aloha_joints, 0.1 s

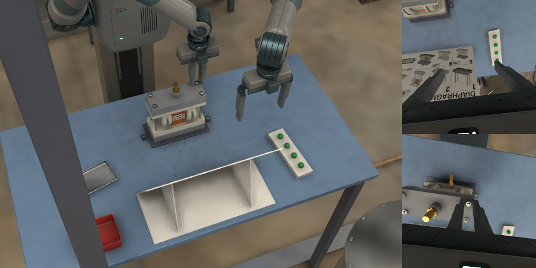R joints 146 -8 -126 105 -29 52 72, 435 104 1080, -1 0 -100, 3 100 0, 21. L joints 122 23 -109 66 118 -98 39, 700 196 1191, 0 0 -100, 0 100 0, 128. Torso joints 672. Base. Camera 1532 -394 2420, -53 26 -81, 39 92 3
[2.128, 0.410, -1.900, 1.145, 2.066, -1.702, 0.684, 1.00, 2.552, -0.132, -2.198, 1.840, -0.513, 0.906, 1.253, 0.16, 0.672, 0.000, 0.000, 0.000]

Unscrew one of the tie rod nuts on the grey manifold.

[2.128, 0.411, -1.900, 1.146, 2.066, -1.702, 0.685, 1.00, 2.558, -0.137, -2.198, 1.842, -0.515, 0.903, 1.257, 0.05, 0.672, 0.000, 0.000, 0.000]
